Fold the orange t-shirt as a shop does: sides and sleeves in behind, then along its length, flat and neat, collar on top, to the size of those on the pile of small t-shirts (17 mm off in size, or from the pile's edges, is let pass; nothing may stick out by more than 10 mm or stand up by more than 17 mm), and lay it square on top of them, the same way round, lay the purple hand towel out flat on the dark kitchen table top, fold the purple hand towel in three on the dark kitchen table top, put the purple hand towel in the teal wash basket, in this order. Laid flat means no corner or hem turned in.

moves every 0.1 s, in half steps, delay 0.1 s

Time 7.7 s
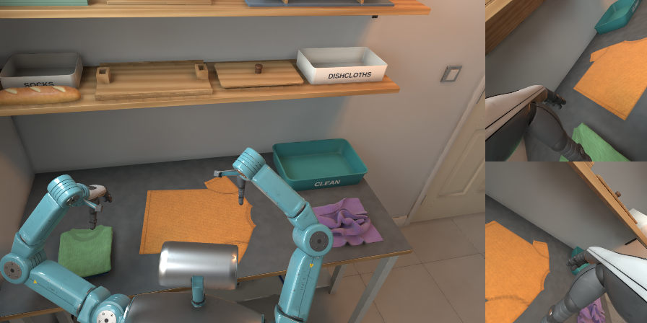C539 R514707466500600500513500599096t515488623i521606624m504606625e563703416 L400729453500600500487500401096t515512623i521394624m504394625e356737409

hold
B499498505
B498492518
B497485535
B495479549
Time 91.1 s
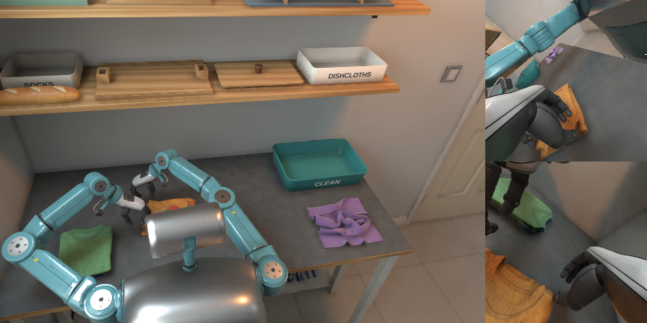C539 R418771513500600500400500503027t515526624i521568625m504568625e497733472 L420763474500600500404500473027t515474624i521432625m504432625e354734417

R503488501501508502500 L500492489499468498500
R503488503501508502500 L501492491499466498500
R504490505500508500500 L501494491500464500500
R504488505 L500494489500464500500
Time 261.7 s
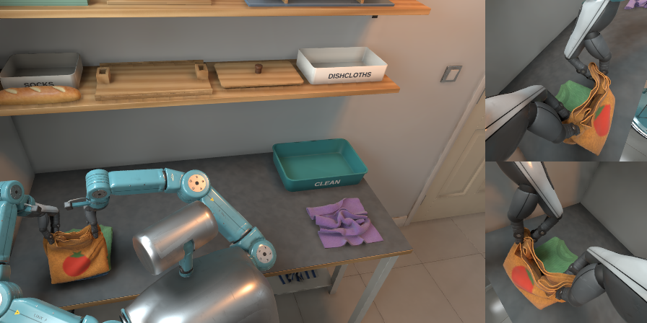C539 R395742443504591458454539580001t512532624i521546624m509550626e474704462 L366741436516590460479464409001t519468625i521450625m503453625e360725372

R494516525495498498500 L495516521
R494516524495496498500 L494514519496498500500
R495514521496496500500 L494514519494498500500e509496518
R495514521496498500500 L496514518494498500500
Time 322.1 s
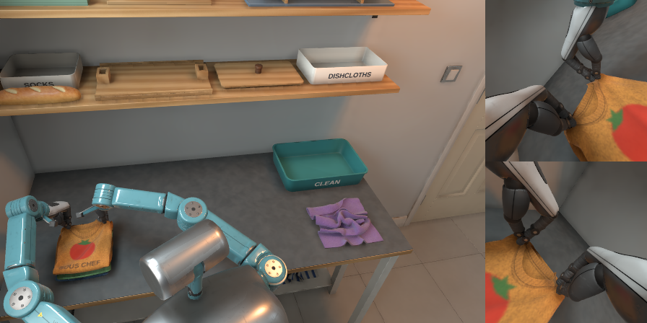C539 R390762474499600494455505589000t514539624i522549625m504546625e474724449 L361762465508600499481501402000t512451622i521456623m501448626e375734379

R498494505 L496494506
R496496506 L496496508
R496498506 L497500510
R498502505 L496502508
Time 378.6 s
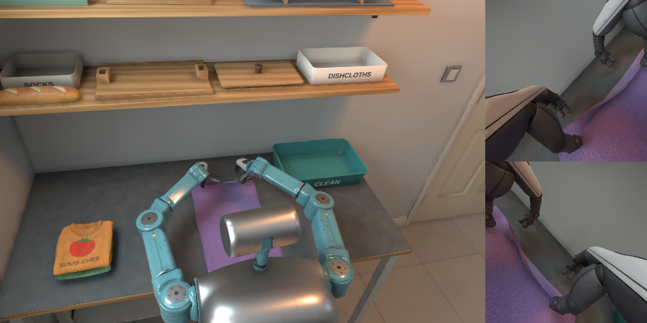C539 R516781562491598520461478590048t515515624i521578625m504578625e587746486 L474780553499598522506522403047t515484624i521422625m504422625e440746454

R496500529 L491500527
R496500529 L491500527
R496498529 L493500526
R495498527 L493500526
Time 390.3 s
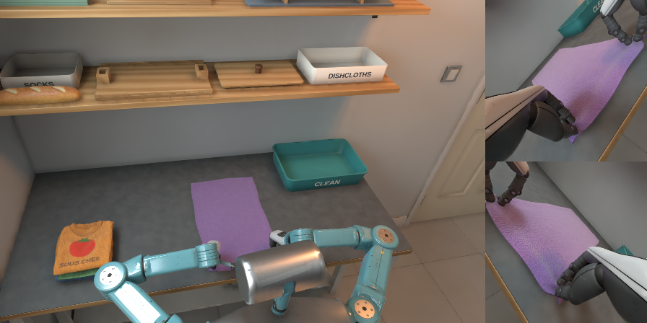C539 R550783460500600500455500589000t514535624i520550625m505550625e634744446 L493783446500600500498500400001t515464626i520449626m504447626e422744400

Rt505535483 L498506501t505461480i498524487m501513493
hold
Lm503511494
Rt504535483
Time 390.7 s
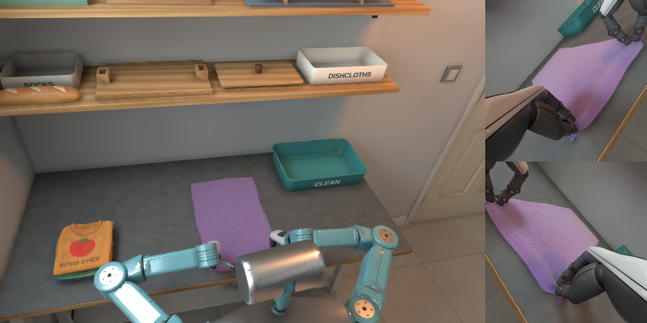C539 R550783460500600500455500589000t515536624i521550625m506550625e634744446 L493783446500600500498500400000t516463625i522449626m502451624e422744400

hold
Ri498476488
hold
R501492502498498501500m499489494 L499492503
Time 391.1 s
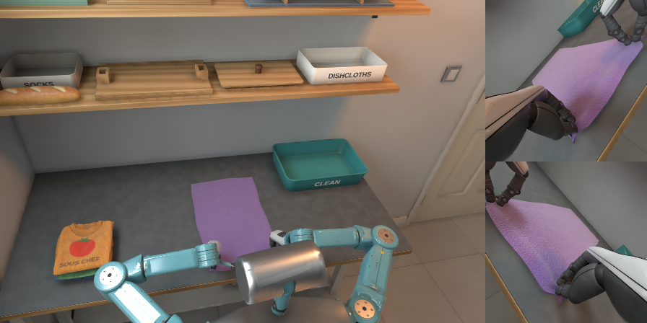C539 R550783460500600500455500589000t515536624i521549625m506550625e634744446 L493783446500600500499500400000t516463625i522449626m504451624e422744400

R500476504496498500500t505536483 L499476503498500501500
R500464506m498489494 L498464507496500501500
R498458507497500499500i498482490 L497460510
R496460512496500500500 L496460512497500499500
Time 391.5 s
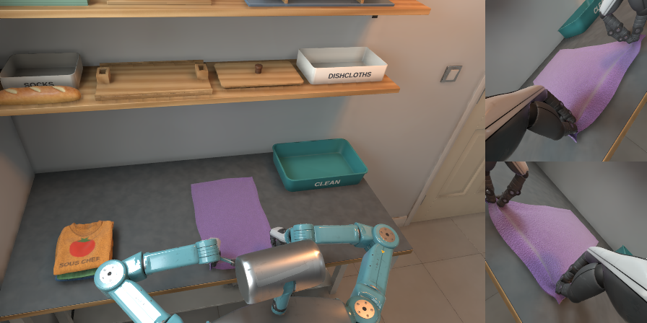C539 R550778461500600498454502589000t516538624i520544623m509551625e633741446 L493777447500600498499498400000t516463625i522449626m504451624e423741401

R494460519496500500500m496488493 L495460517496500500500
R494460524 L494460524496500500500
R493460528497500499500 L493460528496500500500
R491462533495500498500 L491462533496500500500
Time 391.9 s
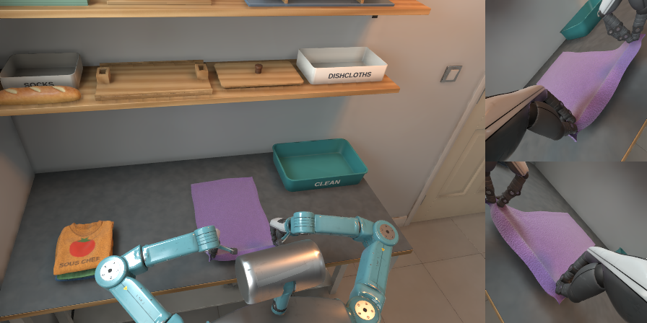C539 R549769465501600495454504589000t516538624i521545624m509551625e630737447 L492769450501600495498495400000t516463625i522449626m504451624e424737403

R490462538496500500500 L490462538497500499500
R488468543496500500500 L489466545497500499500
R488470547496500500500e477480506 L486470550496500500500e515482512
R487476552496500500500 L487476552495500498500e515482512
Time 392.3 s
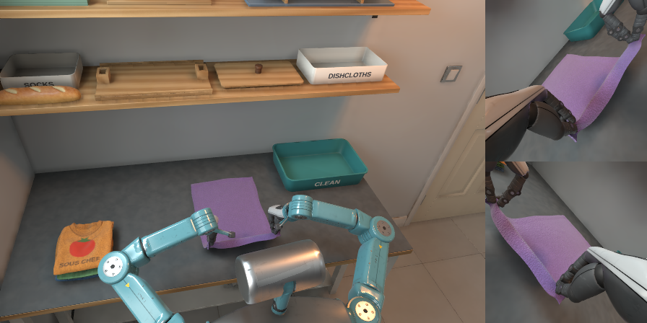C539 R546761473502600491454509588000t516538624i521545624m508551625e626733449 L489761459501600492499492400000t516463625i522449626m504451624e427733405

R487480556497500499500 L486480554495500498500
R485486559497500499500 L485486559
R484490559496500500500 L484490561497500499500
R484498559496500500500 L484496559496500500500
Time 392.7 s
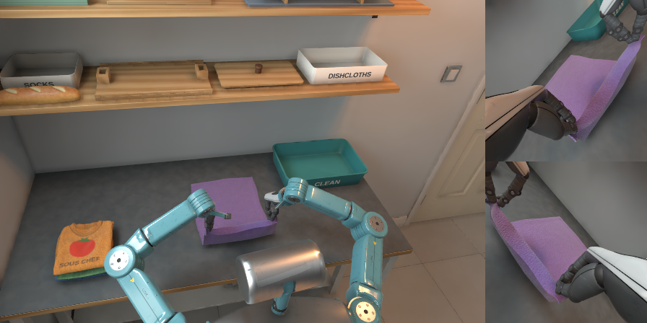C539 R543757485503599488454512588000t516538624i521545624m508551625e618731451 L486757471503599488498488401000t516463625i522449626m504451624e432732409

R484504559497500499500 L484504559496500500500
R485510559497500499500 L485510559496500500500
R485514557496500500500 L487514556
R488520554496500500500 L486520554497500499500
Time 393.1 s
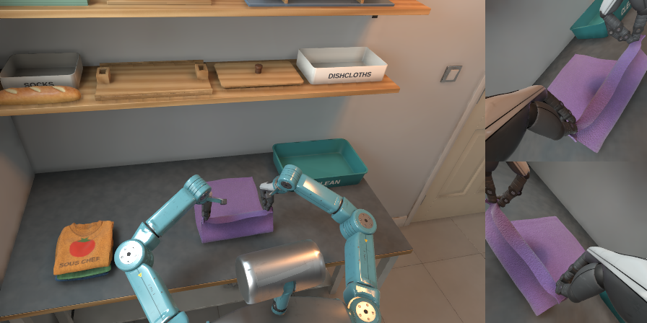C539 R539758498503599484454516588000t516538624i521545624m508551625e609732453 L483758484504599484498484401000t516463625i522449626m504451624e438732414

R488524549497500499500 L486524550496500500500
R489528545497500499500 L489528545496500500500
R489530540497500499500 L489530540
R490534536497500499500 L490532536497500499500
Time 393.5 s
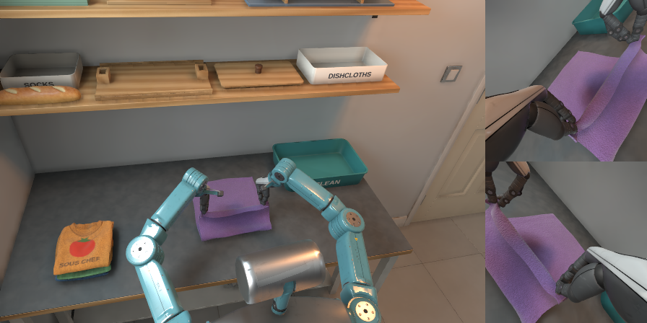C539 R537762507504598481454519587000t516538624i521545624m508551625e602733454 L480762493504598481498481402000t516463625i522449626m504451624e443734418

R492534531497500499500 L492534531
R494534525497500499500 L494534525497500499500
R493534522497500499500 L495534521496500500500
R495534517496500500500 L495534517
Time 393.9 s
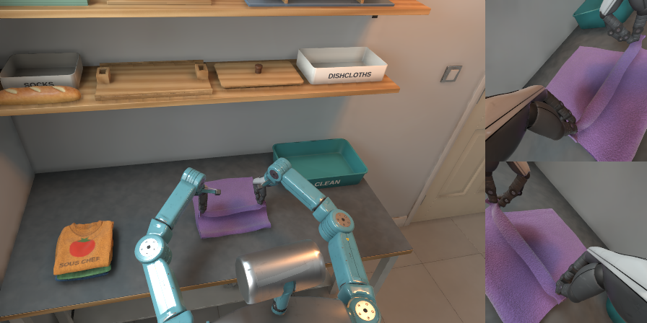C539 R535770513505598479454521586000t516538624i521545624m508551625e594735454 L479770499505598479498479402000t516463625i522449626m504451624e449736421

R497532514 L497534514498500501500
R496522508 L496522508
hold
hold
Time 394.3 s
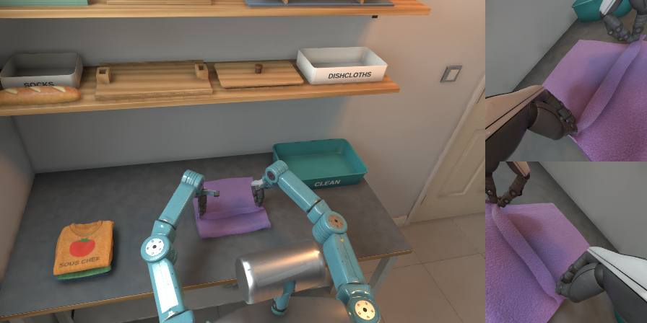C539 R534776516505597476454523586000t515538624i521545624m508551625e590738454 L478776502505597477498477403000t516463625i522449626m504451624e452739423

hold
hold
R502484493 L502484493
R505466485502500499500e522480501 L505466485502500499500e486480492
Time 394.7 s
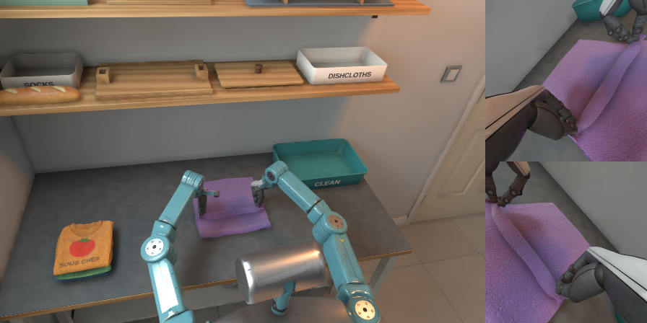C539 R534775516505597477454523586000t515538624i521545624m508551625e591738454 L478775502505597477498477403000t516463625i522449626m504451624e451739422

R507458478503500501500e532476499 L507458478504500500500e479476489
R508460476503500501500 L506460475
R509462471504500500500 L508460469503500501500
R508460465504500500500 L508460465504500500500
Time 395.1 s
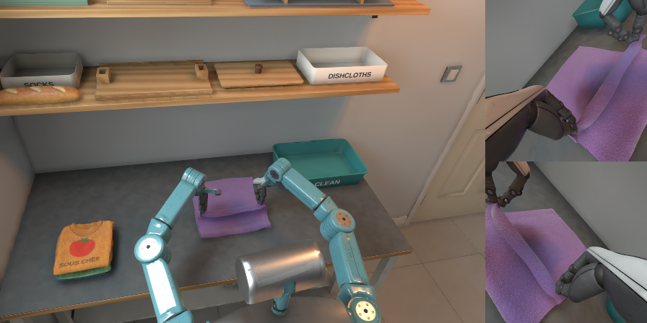C539 R536767511505598479454521586000t515538624i521545624m508551625e596734454 L479767497504598479498479402000t516463625i522449626m504451624e448735420

R510460458505500502500 L509462456507500502500
R512466451507500502500 L512466451507500502500
R515476448507500502500 L513474448507500502500
R514484446507500502500 L514484446506500500500
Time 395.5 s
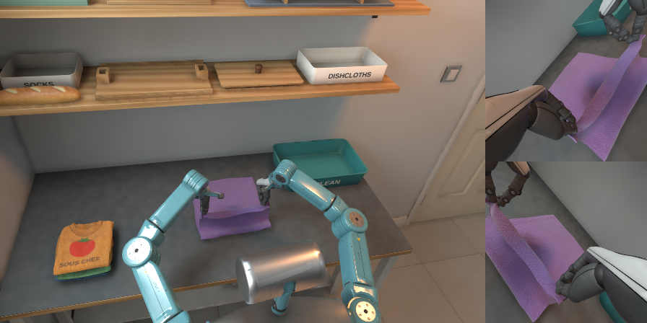C539 R539759501504599485454515588000t516538624i521545624m508551625e608732453 L482759487503599486498486401000t516463625i522449626m504451624e439733415

R515490443507500502500 L515492443506500500500e465498475
R516496445505500502500e545498490 L516496445505500502500e470496477
R514502450505500502500 L513502448505500502500e475498479
R511508453504500500500 L512508453504500500500
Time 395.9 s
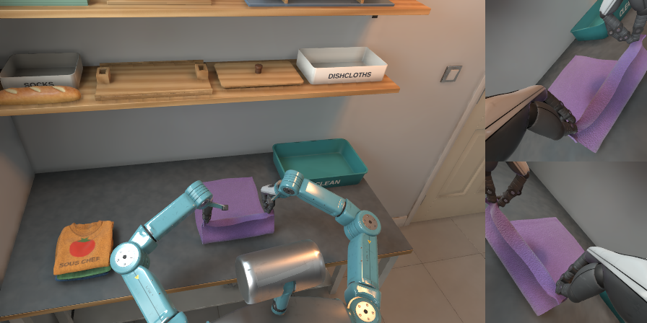C539 R542758489502600491454509588000t516538624i521545624m508551625e618732451 L485758475502600491498491400000t516463625i522449626m504451624e432732409

R510516458504500500500 L510516458504500500500
R509518467 L507518468
R504512492 L502512493
R497506516496500500500 L496506518496500500500
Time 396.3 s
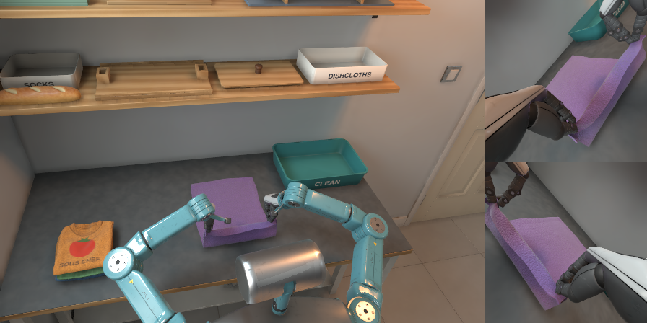C539 R544761483501600493454507589000t516538624i521545624m508551625e622734450 L487761469501600493499493400000t516463625i522449626m504451624e429734407

R492504531495500498500 L494504530
R492502535495500498500 L493502534496500500500
R490502536495500498500 L492502537495500498500
R490506538494500500500 L490506538493500498500
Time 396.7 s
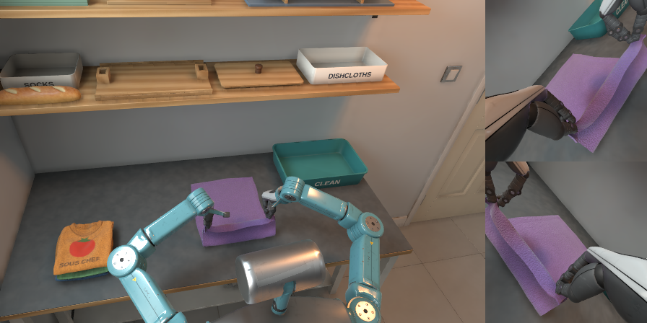C539 R542762490503599489454511588000t516538624i521545624m508551625e618734452 L485762476502599489499489401000t516463625i522449626m504451624e432735410

R491510540494500500500 L491510540493502498500
R491512540496500500500 L491512540495502498500
R491516540495500498500 L489516538496500500500
R490518538495500498500 L490518538494500500500
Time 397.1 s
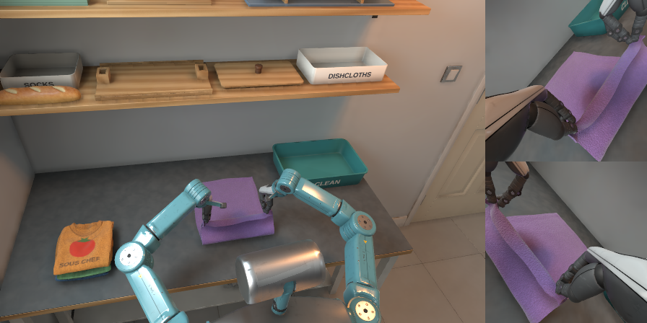C539 R540764497503599485454515588000t516538624i521545624m508551625e613735453 L483764483504599485498485401000t516463625i522449626m504451624e435735413

R490524536495500498500 L492524535494500500500
R491528533496500500500 L493526532496500500500
R491528529496500500500 L492528531496500500500
R493526526496500500500 L493528526495500498500
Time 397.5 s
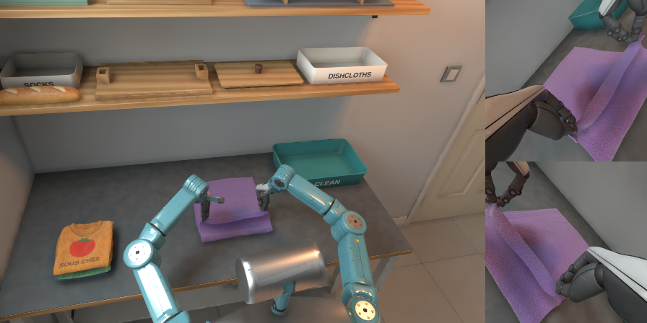C539 R538770505505598480455520587000t516538624i521545624m508551625e604737454 L481770491504598480498480402000t516463625i522449626m504451624e442737417

R494528524496500500500 L494528524
R495528521497500499500 L493528522497500499500
R495526517497500499500 L495526517e512504508
R497524514e485502501 L497524514498498501500e508502505
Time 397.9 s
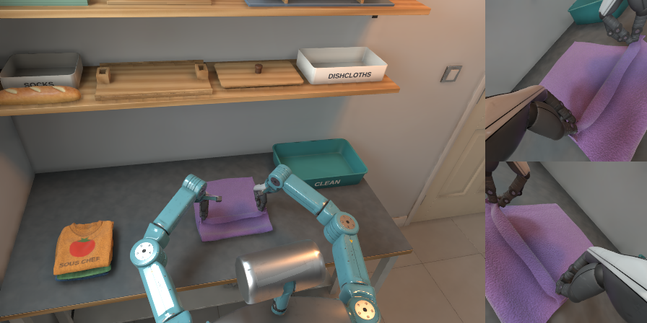C539 R537776510505597477455523586000t516538624i521545624m508551625e599739454 L480776496505597477497477403000t516463625i522449626m504451624e445739419

R497516510 L497514510
L499506503500500500500
Lt504461480
hold
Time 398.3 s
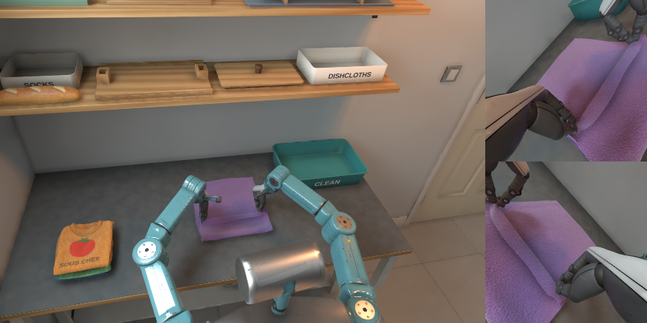C539 R536778511505597476455523586000t516538624i521545624m508551625e598739454 L480778497505597477498477403000t516463625i522449626m504451624e446740420

hold
R501504502 L499504503
R500508504503500501500 L500508504502500499500
R498512505 L500512506503500501500
R498514507503500501500 L498512507503500501500
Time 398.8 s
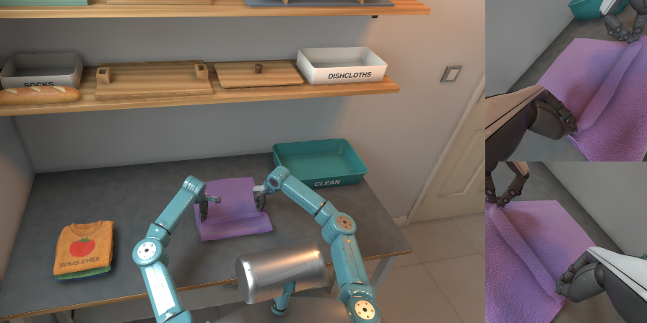C539 R536779511505597477455523586000t516538624i521545624m508551625e599740454 L479778497505597477498477403000t516463625i522449626m504451624e446740420

R498512507 L498512507504500500500
R498510505502500499500 L498510507
R499506503
R501504502503500501500
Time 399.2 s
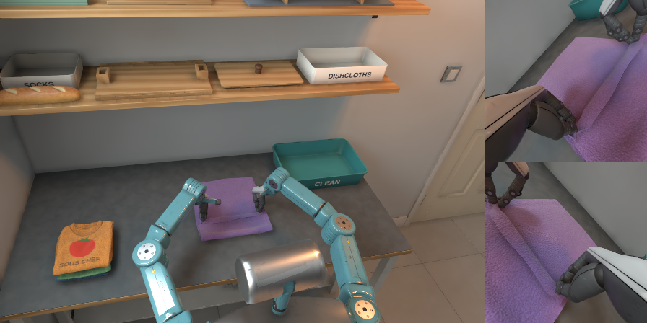C539 R536781513505598479455521587000t515538624i521545624m508551625e598741455 L479781499505598480498480402000t516463625i522449626m504451624e446742420

L500502500
hold
hold
hold
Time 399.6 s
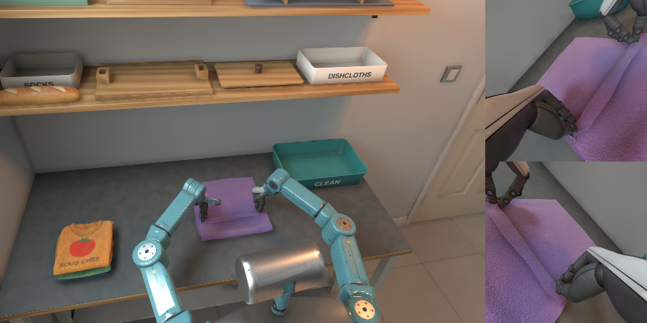C539 R536781513504598480454520587000t515538624i521545624m508551625e599741455 L479781499505598480498480402000t516463625i522449626m504451624e445742420

Rt504530485i498485492m497490494 Lt503466484i497521490m501506496
Rt501512494i500502499m496502498 Lt501486494i499503498m500493500
R500500500t500489500i501524503m497518500 Lt499509499i499484501m500480501
Rt499479501i502528502m498518501 L500500500503500501500t499520499i499482499m500477501
R500498500502500499500t500476501i500526500m498518500 L500498500t500524500i499478498m500480501
Rt500487500i499512499m499511500 Lt500514500i500487499m500491500
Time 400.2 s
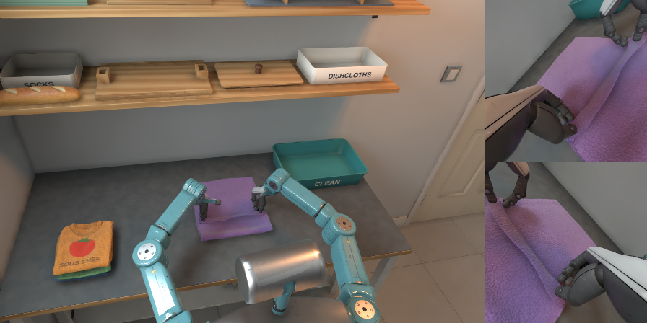C539 R536781513504598480454520587028t515525624i522568626m505568626e599741455 L479781499504598481498481402027t515474624i521434626m504430625e445742420

Rt500497500 L500498500t500504500i500494500
R500498500i499500500m500502500 L500498500
Ri500499500
R500496500503500501500 L500496500503500501500
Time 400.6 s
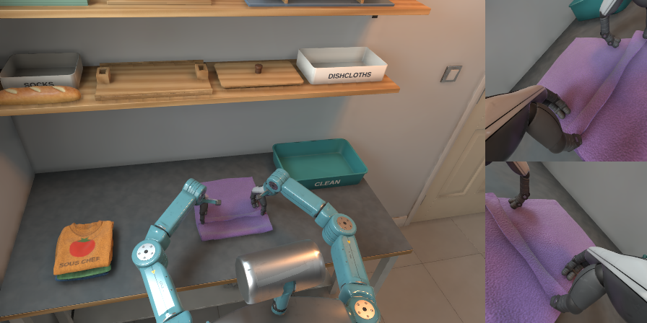C539 R536781513505598480455519587042t515518624i521576625m504576625e599741455 L479781499504598481498481402043t515482624i521424625m504424625e445742420

R500490500505500502500 L500488500507500502500
R499480498509500501500 L501480497509500501500
R499474496511500502500 L502476495511500502500
R498478494512500504500 L505476496511500502500
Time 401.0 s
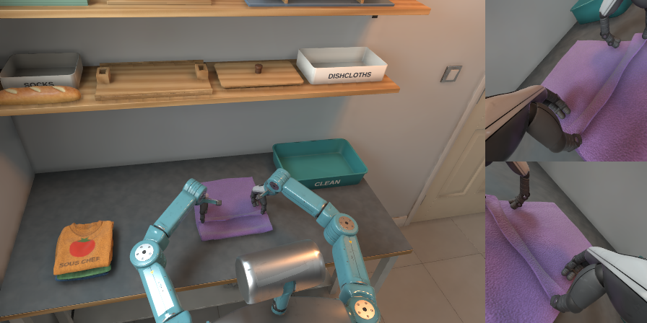C539 R536779513504599484454516588042t515518625i521575625m504576625e601740455 L479778499503599485498485401042t515482624i521425625m504424625e443741419

R498484494514500503500 L507482495511500502500
R497488492514500503500 L505488496514500503500
R496492489514500503500 L508494493514500503500
R493496488514500503500 L510498492514500503500
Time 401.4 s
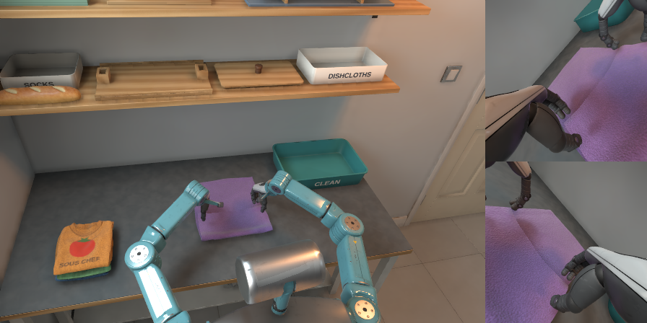C539 R535774512501600496454504589042t515518625i521575625m504575625e607740454 L480774498501600496498496400042t515482624i521425625m504424625e439741416

R493500486514500503500 L514498491514500503500
R493500486514500503500 L514498491516500503500
R491500486514500503500 L516500490516500503500
R491502486514500503500e514498497 L516504490514500503500e488500492
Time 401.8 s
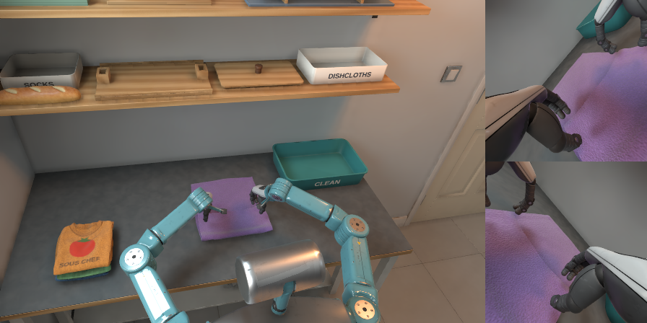C539 R533774509498600507454493589042t515518625i521575625m504576625e611741454 L483774496498600507499507400042t515482624i521425625m504424625e436742414

R491508486513500501500 L514510491512500504500
R491514486513500501500 L512514493512500504500
R491520488511500502500 L512520493511500502500
R492520490510500503500 L511520494509500501500
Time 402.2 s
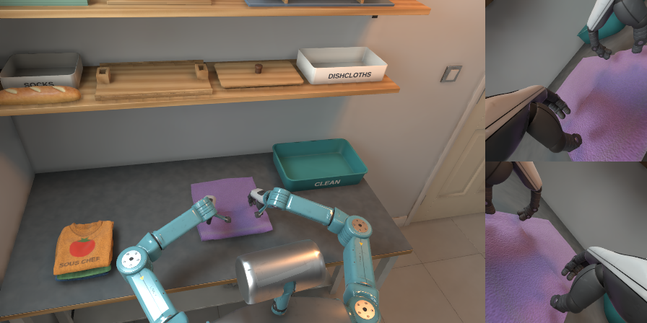C539 R531776506497599517454484587042t515518625i521575625m504575625e613743453 L486776495495598517498517401042t515482624i521425625m504424625e434744413

R495512493 L507512495
L502504499503500501500
hold
hold
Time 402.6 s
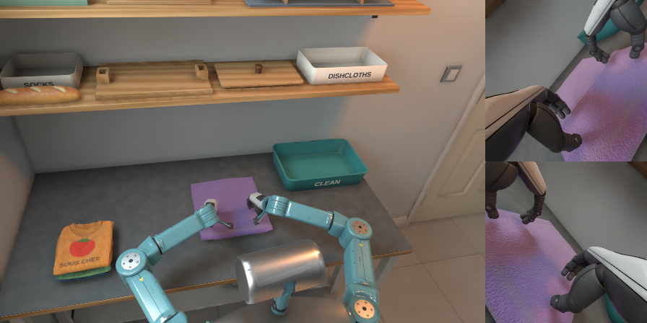C539 R530778506495598520455480587042t515518625i521575625m504575625e614744453 L487778495495598520498520402042t515482624i521425625m504424625e434745412

R494488513t500503500i500498500m500497500 L498488511t500498500i500502500m500502500
R490476525t500505500i500496500m500495500 L496476525t500495500i500504500m500508500
R490470531t500505500i500496500m500495500 L493472532i500504500m500504500
R493474534t500505500i500496500m500495500 L492474537t500496500i500504500m500504500
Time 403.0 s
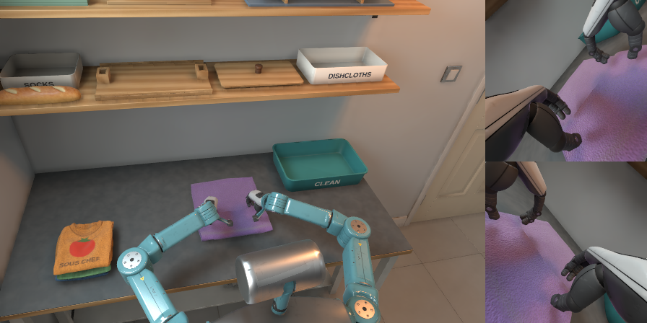C539 R529776508495598520455480587037t515521625i521573625m504573625e612743454 L487776497495598520498520402038t515480624i521427625m504427625e435744413

R497482539497500499500t500505500i500496500m500495500 L489480540497502499500t500497500i500504500m500504500
R504488545493500498500i500496500 L487488541492502496500t500497500i500504500
R507492548489500500500t500508498i500496499m500498499 L482492543489500498500t500497500i500503500
R512496549489502498500t500501500i500499500m500499500 L480494544489500498500t500498500i500501500
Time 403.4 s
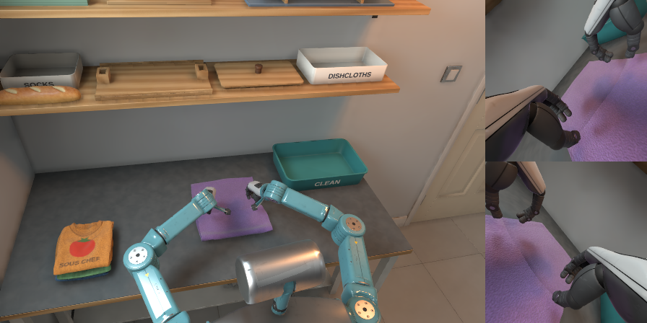C539 R529771518496599516454484588025t515527625i521567625m504566625e604740454 L484771506496599516498516401027t515475624i521432625m504433625e442741418

R516498549488502496500 L477496542489500498500t501488497i500507498m500504499
R517498547489500498500i500500501m500500501 L476498539489502498500t500499500i500501500m500500501
R518498544489500498500 L476498534489502498500t500491498i500506499m500503499
R519498540490502497500 L479498531490500497500t499504501i500497501m500498500
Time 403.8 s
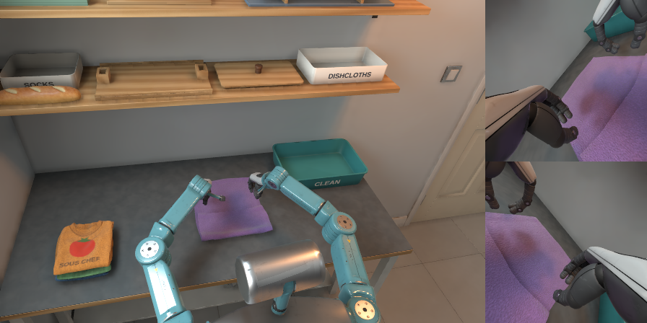C539 R532771527498600507455492589023t515528624i521567625m504566625e597739454 L480771514498600508497508400017t516469623i521436624m504435625e449739421

R513498523 L485500518t499504501m500498500
L494500507m500498501
hold
hold
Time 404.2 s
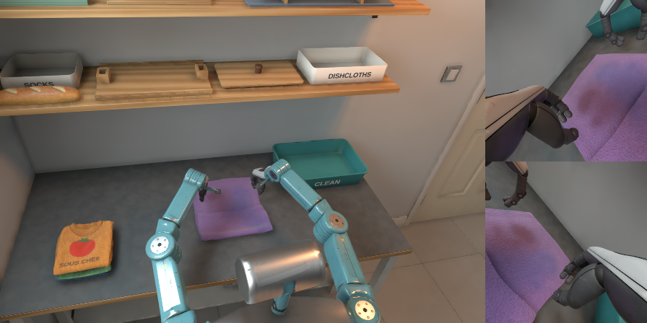C539 R534770532499600503455497589023t515527625i521566626m504566626e591737454 L477770518499600503497503400023t515472624i521434625m504434625e455738424

hold
hold
B505500500
B517500501
B532500502
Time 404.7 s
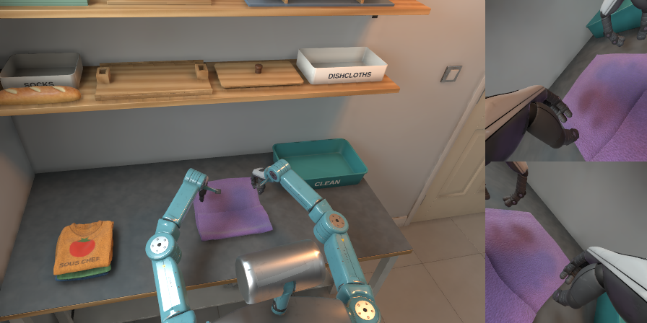C539 R534770533499600503455496589023t515527625i521566626m504566626e590737457 L476770519499600504497504400024t515473624i521434625m504434625e454738427

B544500503
B550499503
B548499503
B540500502
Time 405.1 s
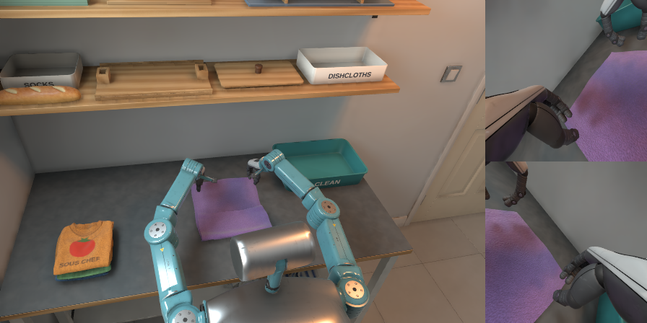C539 R528771552499600503455497589023t515527625i521566626m504566626e585737477 L471771538499600504498504400024t515473624i521434625m504434625e449738446

R499498498 B526500501
hold
hold
hold
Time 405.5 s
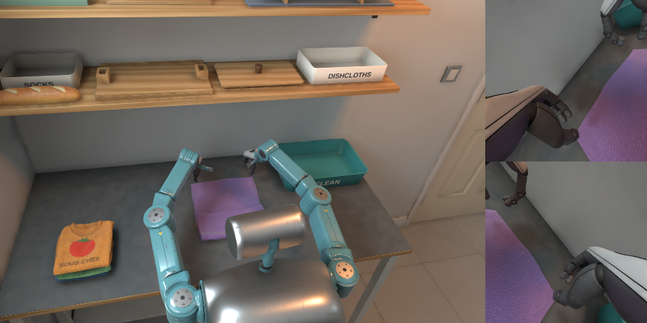C539 R525771562499600503454497589023t515527625i521566626m504566626e583737485 L468771548499600503498503400024t515473624i521434625m504434625e447738453

hold
hold
hold
R500500500 L500500500
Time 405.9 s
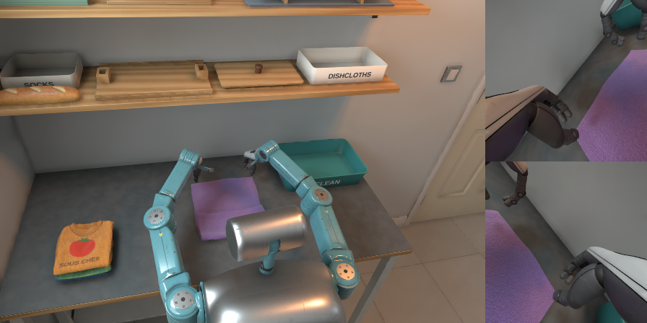C539 R526771561499600503454497589023t515527625i521566626m504566626e583737484 L468771546499600504498504400024t515473624i521434625m504434625e448738452

R500508500 L500508500
R500516500 L501516502
R501520502497500499500 L499520503497500499500
R499520503 L499522503
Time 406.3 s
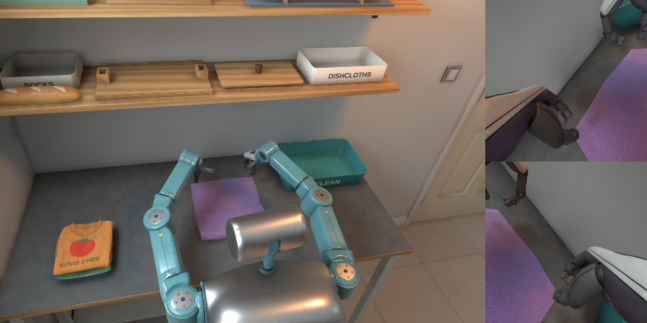C539 R526772561499600503454497589023t515527625i521566626m504566626e584738484 L468772546499600504498504400024t515473624i521434625m504434625e447739452

R498522501 L498524501497500499500
R498524501498500501500 L498524501
R500524500 L499524503498500501500
R498522501497500499500 L499522503498500501500
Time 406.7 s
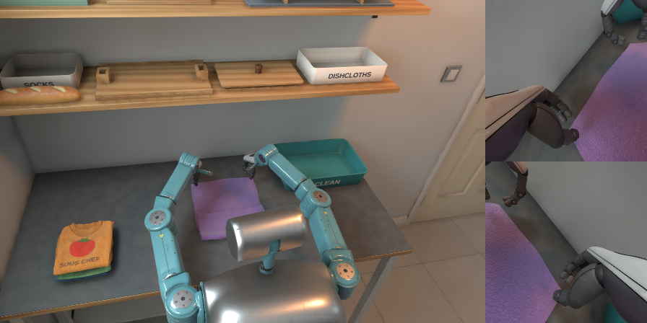C539 R526777561500600501454498589023t515527625i521566626m504566626e583740484 L468777547500600502498502400024t515473624i521434625m504434625e448741453

R501520502 L501520502
R498516501 L501518502497500499500
R500510500
L500502500
